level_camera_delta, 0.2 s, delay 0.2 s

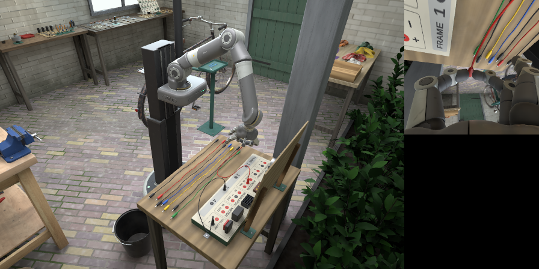R 252 930 1197, 1 91 41, -93 -15 35, 5, tips 0 -17 158, 30 95 176, 0 11 160, -30 96 176. Base. Camera 1039, 0 59 81, 100 -1 0

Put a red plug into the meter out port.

R466472400460489509495t500509495i500499500m500486492r500499500 B500500500
